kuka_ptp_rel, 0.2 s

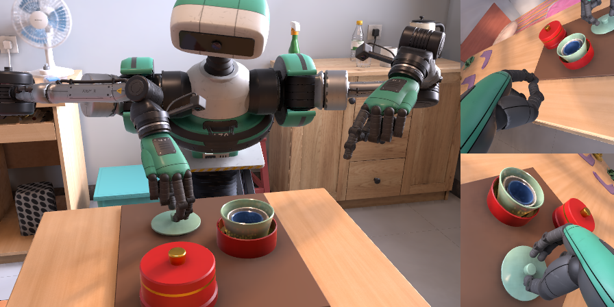R joints 135 61 -95 128 76 -70 51, 538 -126 805, 0 -1 -100, 94 34 -1, 30, tips 15 25 125, 24 68 126, 6 71 125, -10 40 66, -21 39 60. L joints 123 72 -70 107 109 -71 -12, 572 224 911, 9 -10 -99, -64 76 -14, 0, tips 33 -78 95, 29 -110 121, 5 -40 64, -10 -37 59, -22 -37 54. Torso joints 44. Base. Camera 1281 -131 1194, -92 13 -36, 14 99 0

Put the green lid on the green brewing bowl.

R: PTP_REL {A1 -0.80, A2 0.09, A3 -0.38, A4 0.38, A5 -1.16, A6 0.50, A7 0.50}
R: GRIP(21.5)
R: SET_thumb({thumb_x 0.1, thumb_y 1.8, thumb_z 0.0})
R: SET_index({index_x 0.0, index_y -3.1, index_z 0.0})
R: SET_middle({middle_x 0.0, middle_y -2.0, middle_z 0.0})
